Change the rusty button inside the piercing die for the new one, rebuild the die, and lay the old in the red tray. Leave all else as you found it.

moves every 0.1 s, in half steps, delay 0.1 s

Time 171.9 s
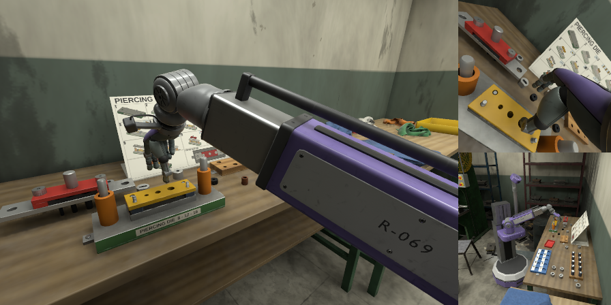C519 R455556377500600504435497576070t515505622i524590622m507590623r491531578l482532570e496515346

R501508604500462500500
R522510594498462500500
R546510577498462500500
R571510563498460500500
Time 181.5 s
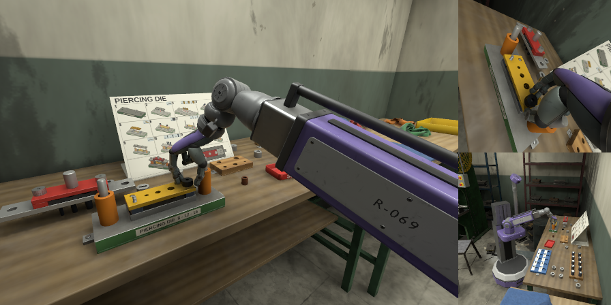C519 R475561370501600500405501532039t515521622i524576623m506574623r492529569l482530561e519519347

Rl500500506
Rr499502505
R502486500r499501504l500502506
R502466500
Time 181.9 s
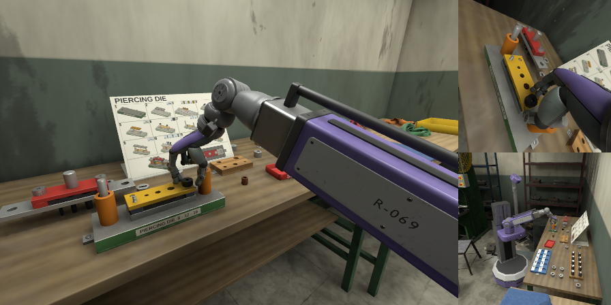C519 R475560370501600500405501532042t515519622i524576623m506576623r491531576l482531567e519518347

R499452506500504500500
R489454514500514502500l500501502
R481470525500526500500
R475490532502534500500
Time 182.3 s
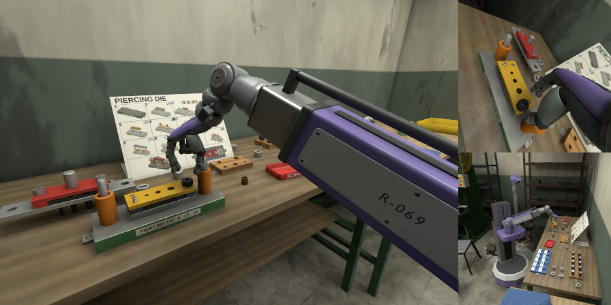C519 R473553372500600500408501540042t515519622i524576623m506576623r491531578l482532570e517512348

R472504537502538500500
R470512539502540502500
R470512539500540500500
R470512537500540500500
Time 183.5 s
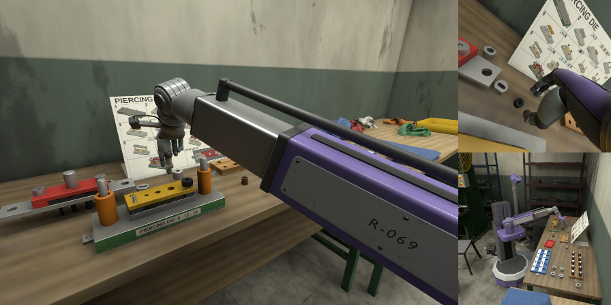C519 R455564395501600500464500593042t515519622i524576623m506576623r491531579l482532570e488520355

R494538507
R500520502
hold
hold
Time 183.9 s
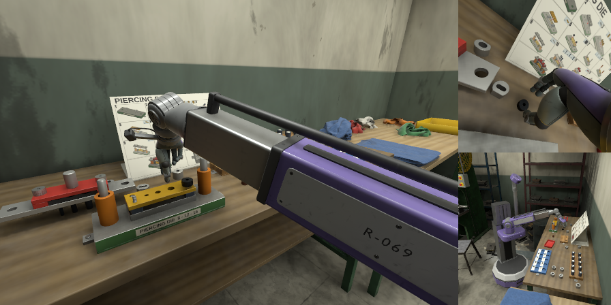C519 R454569396501600500468500595042t515519622i524576623m506576623r491531579l482532570e486524355

hold
R500514498
R502530500
R502538500502502500500
R502534500
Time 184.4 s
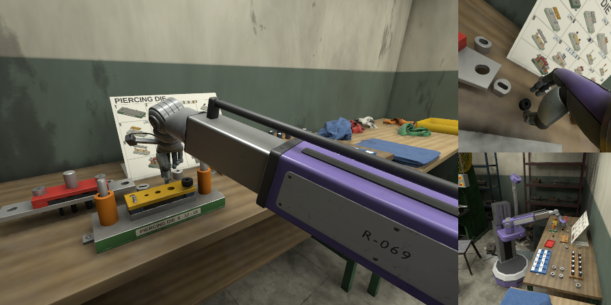C519 R454574396501600500468500595042t515519622i524576623m506576623r491531579l482532570e486528355

R500528498
R502524498
hold
R502504500
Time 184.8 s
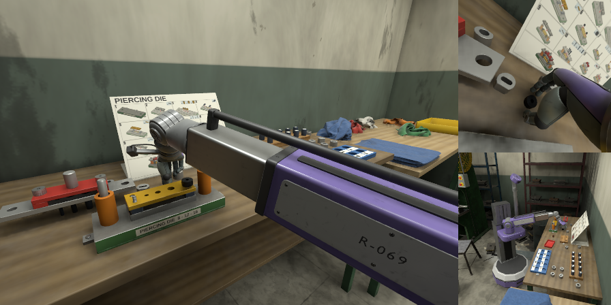C519 R454579396501600501469499595042t515519622i524576623m506576623r491531579l482532570e486533355

hold
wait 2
Rt500503500i500497500m500496500
Rt500506500i500494500m500493500
Rt500509500i500491500m500495500
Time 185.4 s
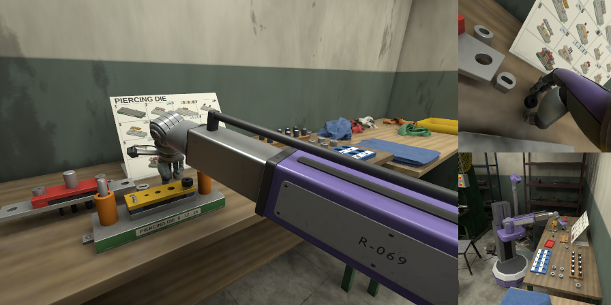C519 R454579396500600501469499595036t515522622i524573623m506572623r491531579l482532570e486533355

Rt500503500i500496500m500495500
Rt500503500i500496500m500495500
Rt500503500i500497500
Ri500497500
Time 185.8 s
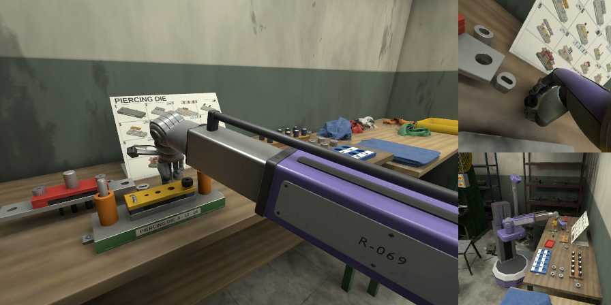C519 R454579396500600501469499595025t515527622i524567623m506566623r491531579l482532570e486533355

Rt500501500i499500500
Rt500506499i499497500m500496499r500500498l500500499
Rt501511497i499494499m500493498r500499496l501499496
Rt501514495i499493498m500492497
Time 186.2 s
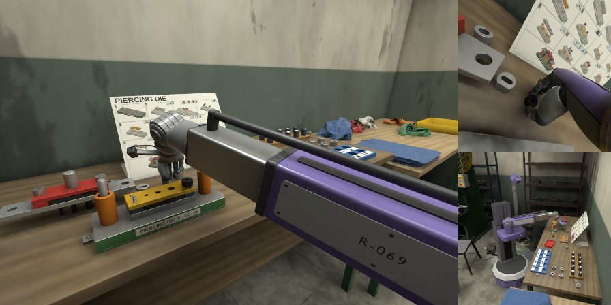C519 R454579396500600501469499595022t515528622i523565623m506564623r491531577l482532568e486533355

Rm500494497r500499496l502500496
Rt501513496i500493498m500493497r500499496l502500496
Rt501514496m499492497r500499496l501500496
R502488498i499492499r500499496l501499496
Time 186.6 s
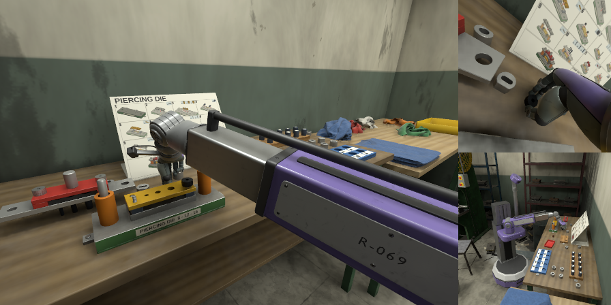C519 R454579396500600501469499595020t515529621i524565622m506564622r491530573l484531563e486533355

R502472498498500502500r500499496l500499496
R501450496r500499496l500500496
R500428490m500492498r500499496
R498420469t501512497i499494499m500493499r500500496
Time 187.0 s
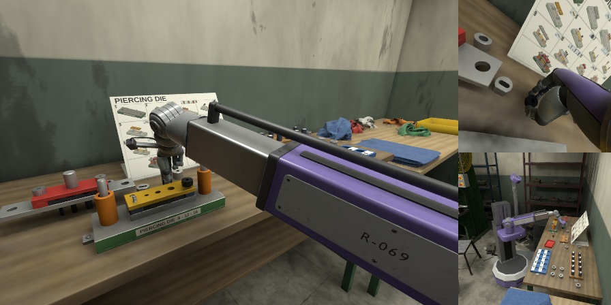C519 R454571395500600500469500595020t515529621i524565623m506564623r491528568l483531558e486526355

R496422440t500510498i499495499m500494499r500500496
R493438413t500507498i499496499m500495498
R490452396t500506498i500497499m500496498r500501498l500500501
R490464390t500505499i500498500m501497499r500501499l500500503
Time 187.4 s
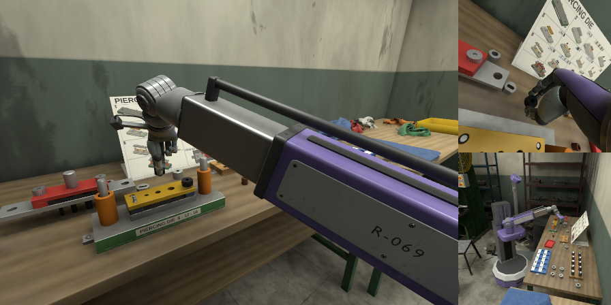C519 R452558380500600500469500595021t515528622i523565623m506564623r492529566l483531557e485515342

R489468385t500504499i500499500m501498499r500501502l500500505
R488472387t500503499m500498499r500501503l500500506
R489474392m500498499r500500504l500500506
R493492415t500503499r500500503l500500505
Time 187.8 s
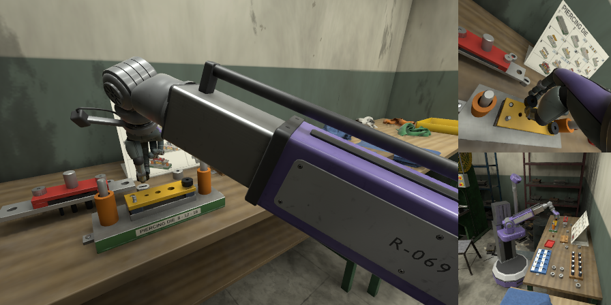C519 R450553359500600500469500595022t515527622i524565623m506564623r492530570l483531562e484511323

R496518450r500500503l500501504
R500530482t500502500i500499500l500501503
R500520498r500501501l500501503
Rm500499500r500501501
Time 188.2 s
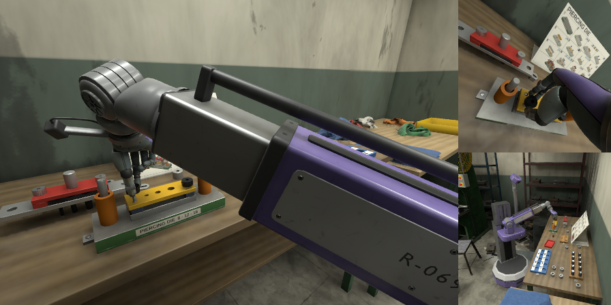C519 R449556352500600500469500595023t515527622i524565623m507564623r492530574l482532566e484514318

hold
Rl501500502
hold
R502504500500498500500r499500500
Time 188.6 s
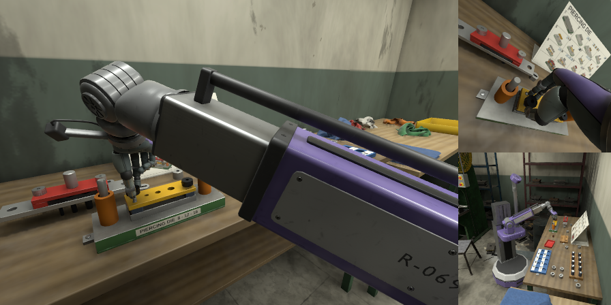C519 R449556352500600500469500595023t515527622i524565623m507564624r492531575l482532568e484514318

R504508501l500500501
R504508503
R504506503t501503499
R502504502
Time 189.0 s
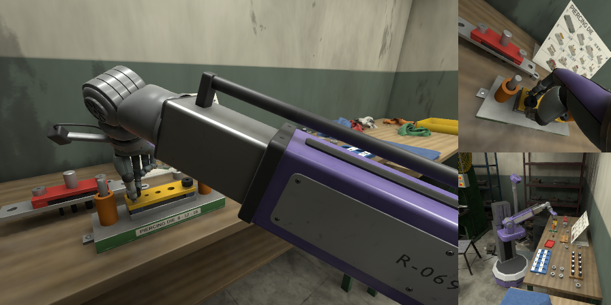C519 R449558352500600500468500595023t515527622i524565623m507564624r491531576l482531568e484516318

R500502500
R500502498
R503502496
R502506498
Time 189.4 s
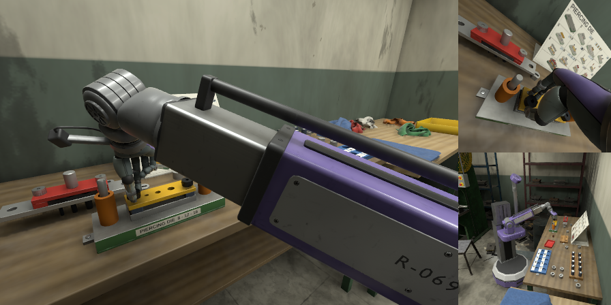C519 R449559352500600500468500595023t516527622i524565623m507565624r491531576l482531568e484517318

R502506500
R502506500
hold
hold
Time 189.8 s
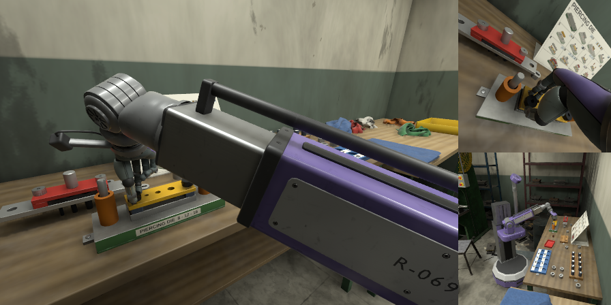C519 R449560352500600500468500595023t516527622i524565623m507565624r491531576l482531568e484518318

R502498500
hold
Rt500501500i500499500
Rt500501500i500501500m500501500
Rt500499500
Ri500501500m500501500
Rt500498500i500501500m500501500
Ri500502500m500502500
Rt500495500i500505500m500505500r500500501
Rt500492500i500509500m500509500l500500501
Rt500490500i500510499m500511499r500500501l500501502
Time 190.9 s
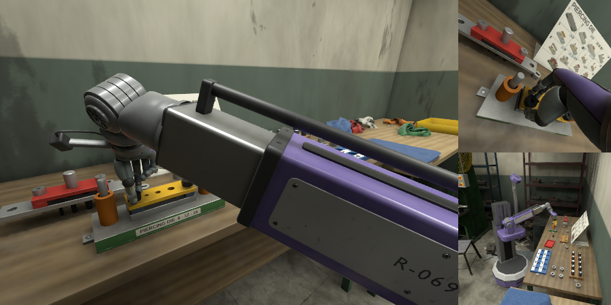C519 R449560352500600500468500595031t515523622i524570624m507570624r491531576l482531568e484518318

Rt500491500i500509499m500509499r500500501
Rt500496500
hold
Rt500501500l501500501
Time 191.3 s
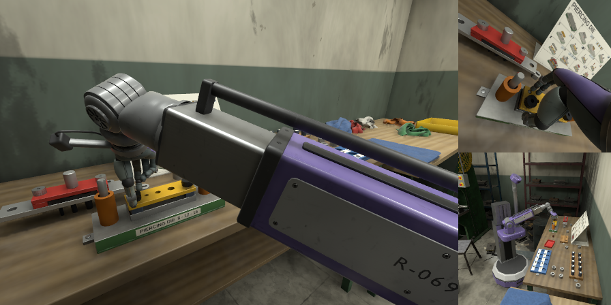C519 R449560352500600500468500595051t515515622i524580623m507580623r491531578l481532570e484518318

hold
R502488500
R502472500
R502456498500502500500
R503448495500506500500
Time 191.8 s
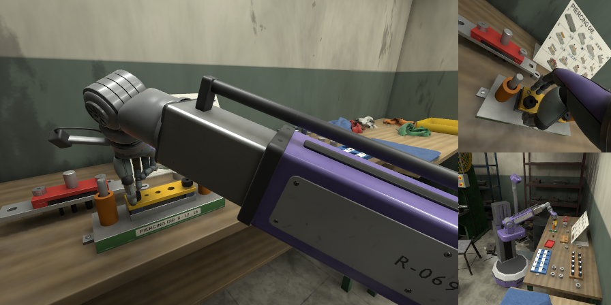C519 R449557352500600500468500595050t515515622i524580623m507580623r491531578l482532570e484514318

R507456485500516500500
R511472478500526500500
R514488470500532500500
R515494468500534500500
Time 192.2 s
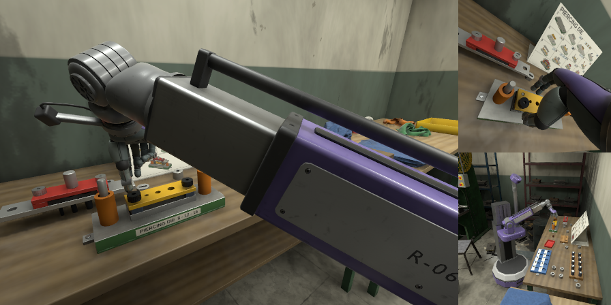C519 R450550349500600500480500598050t515515622i524580623m507580623r491531578l482532570e482509314

R515496468500534498500
R514496470500534498500
R513496474500528500500
R510496482500522500500
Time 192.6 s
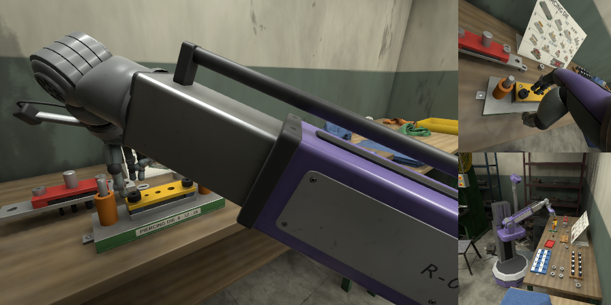C519 R453550343500600500503500600050t515515622i524580623m507580623r491531578l482532570e478508308

R507496487498514500500
R503498495
hold
hold
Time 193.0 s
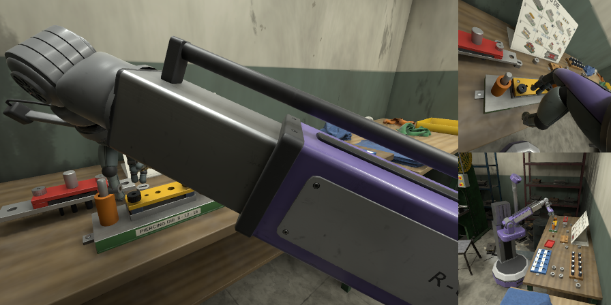C519 R454549341500600500511500599050t515515622i524580623m507580623r491531578l482532570e477508306

hold
Rt500497500i499503500m499496499
Rt499490501i496511499m498485496
Rt499481501i494518498m498471483
Rt500479499i494519496m500464470
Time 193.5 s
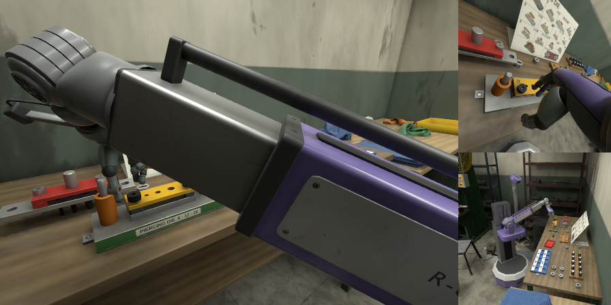C519 R454549341500600500511500599057t514505623i520591622m504564617r491531578l482532570e477508307

Rt501485499i495512497m502473471
hold
Rm501495492
hold
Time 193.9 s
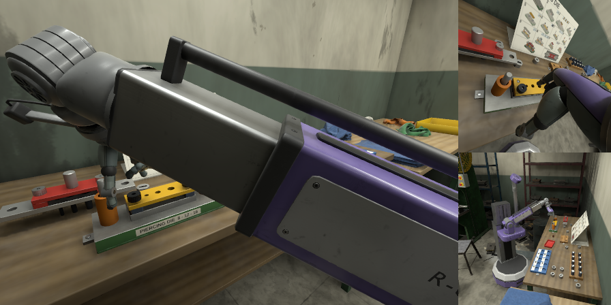C519 R454549341500600500511500599065t515490622i516603619m506536588r491531578l482532570e477508307

R502502500
R502516500
R504534501
R504546501
R502548500
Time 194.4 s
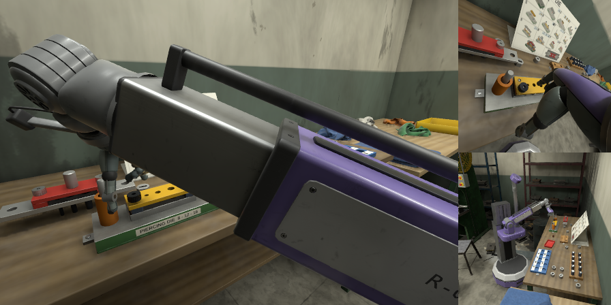C519 R454554341500600500511500599064t515490622i516603619m507536587r491531578l482532570e478513307

R502544500
R502536500
R502520500
hold
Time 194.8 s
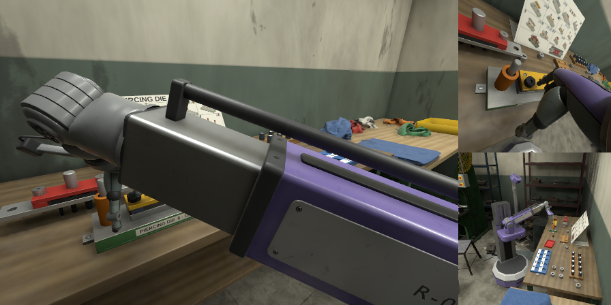C519 R454562341500600500511500599064t515490622i516603619m507536587r491531578l482532570e478519306

hold
R502498500
hold
R499498494502502500500
R491498482
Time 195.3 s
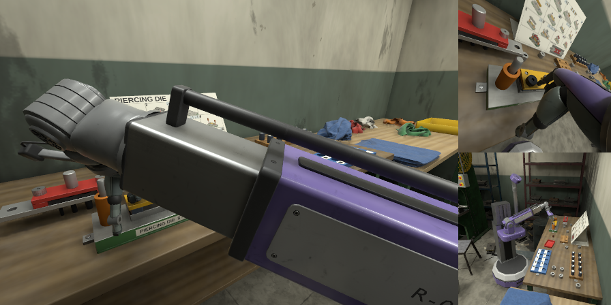C519 R454562341500600500511500599064t515490622i516603619m507536587r491531578l482532570e478519306

R480498469
R471498460
R460500465
R449500488
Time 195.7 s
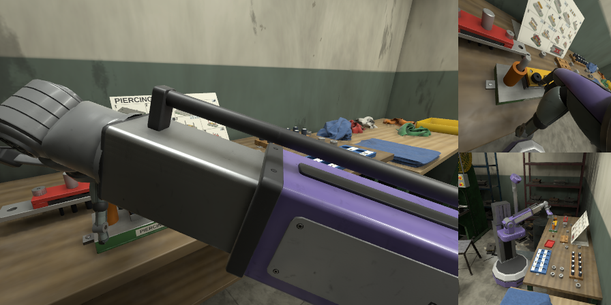C519 R449562334500600501513499599064t515490622i511603618m507536587r491531578l482532570e473519300

R453500519i506500501
R474498546i503501500
R506498550
R535498538i499501500
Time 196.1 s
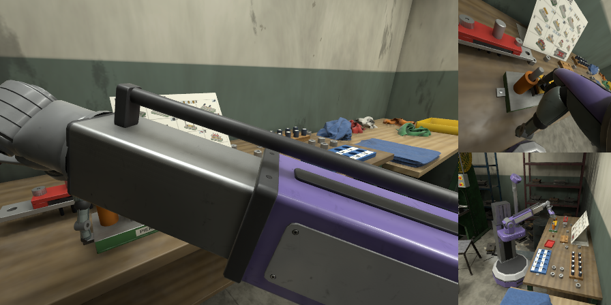C519 R443562340500600500512500599064t515490622i517603619m507536587r491531578l482532570e467519306

R551498510
R551498480
R532498455i497497501
R501500443i496491503
